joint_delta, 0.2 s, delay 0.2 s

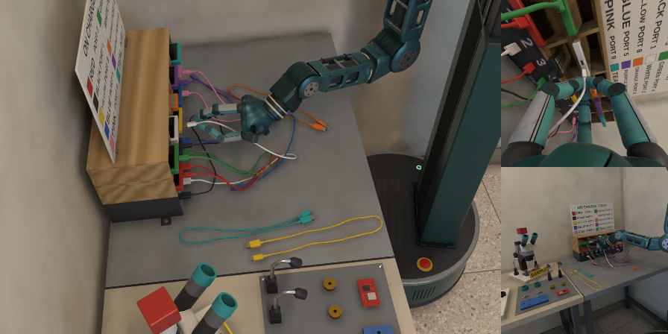R joints -38 -1 106 2 -44 55, 529 253 153, 99 11 -8, 13 -72 68, 1, tips 0 -8 152, 8 4 153, -8 4 153. Torso joints 654. Base. Camera 245 1081 1058, 13 -61 -78, -99 -14 -6

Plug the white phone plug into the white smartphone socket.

R453517459355513591499t500508496i492495495m500500500 B500500500
